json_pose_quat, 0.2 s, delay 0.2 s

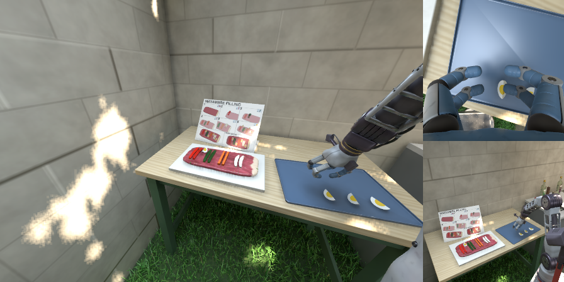R 757 -272 89, 35 0 -94, -2 -100 -1, 34, tips 18 -25 131, 18 25 130, -18 25 131, -18 -25 131. Base. Camera 333 186 460, 89 -4 -46, -4 -100 0
{"arm": {"position": [0.757, -0.272, 0.089], "rotation": [0.003, -0.984, 0.009, -0.178], "gripper": 0.034, "thumb": [0.018, -0.025, 0.131], "index": [0.018, 0.025, 0.130], "middle": [-0.018, 0.025, 0.131], "ring": [-0.018, -0.025, 0.131]}, "base": [0.000, 0.000, 0.000]}

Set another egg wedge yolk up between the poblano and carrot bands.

{"arm": {"position": [0.742, -0.295, 0.058], "rotation": [0.001, -0.984, -0.001, -0.176], "thumb": [0.018, -0.026, 0.131], "index": [0.018, 0.025, 0.131]}}
